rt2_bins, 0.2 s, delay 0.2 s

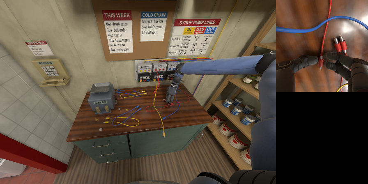R 768 -408 911, -2 15 -99, -96 28 7, 21, tips 0 -23 159, 15 21 160, -15 21 160. Base. Camera 141 -19 1606, 75 -10 -65, -13 -99 0

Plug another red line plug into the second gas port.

0 131 128 127 128 127 124 219 128 128 128 128 128 128 128 128 128 128 128 128
